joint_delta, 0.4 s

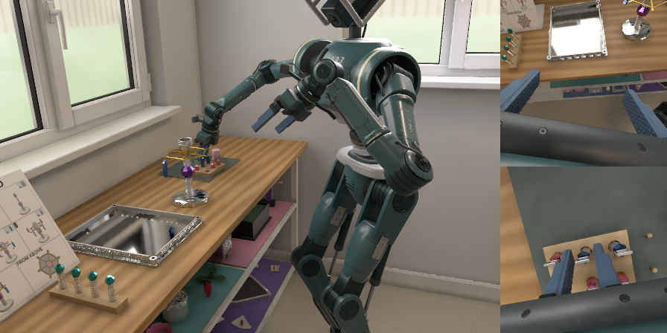R joints 42 78 -68 95 -123 57 71, 428 -511 70, 26 -23 -94, -69 -73 -1, 27. L joints 28 52 -3 144 -109 91 -1, 388 194 356, 59 -43 -68, -76 -60 -27, 110. Torso joints 434. Base. Camera 792 1293 660, -29 -90 -33, -95 31 -3

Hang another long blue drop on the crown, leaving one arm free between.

R497495499494496496501500
